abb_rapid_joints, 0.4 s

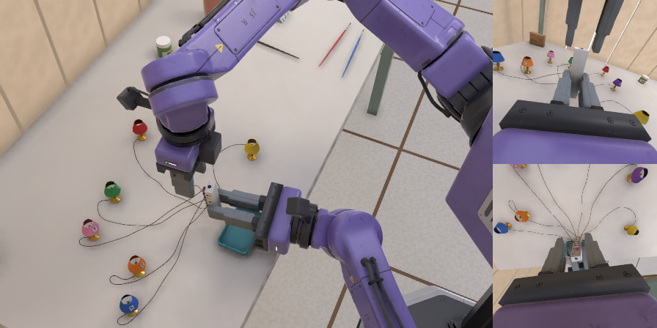R joints -48 131 -124 95 76 111 40, 518 -283 129, 0 -9 -100, -62 -78 7, 36. L joints 51 -4 98 93 -46 65 64, 484 -260 71, 80 -60 -3, -59 -80 11, 19. Torso joints 590. Camera 590 196 774, -20 -58 -79, -94 33 -1
T_ROB_R: MoveAbsJ [-47.5,131.3,-124.1,95.0,76.0,111.1,39.6], vmax, fine, tool0;
T_ROB_R: g_MoveTo 35.8;
T_ROB_L: MoveAbsJ [51.4,-4.3,98.5,93.3,-46.1,64.8,63.7], vmax, fine, tool0;
T_ROB_L: g_MoveTo 19.1;
Set_torso [589.9];

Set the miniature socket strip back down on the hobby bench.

T_ROB_R: MoveAbsJ [-53.1,122.4,-116.9,82.7,94.2,113.8,28.3], vmax, fine, tool0;
T_ROB_L: MoveAbsJ [56.9,1.2,97.4,90.4,-43.5,41.4,69.8], vmax, fine, tool0;
T_ROB_L: g_MoveTo 0.0;
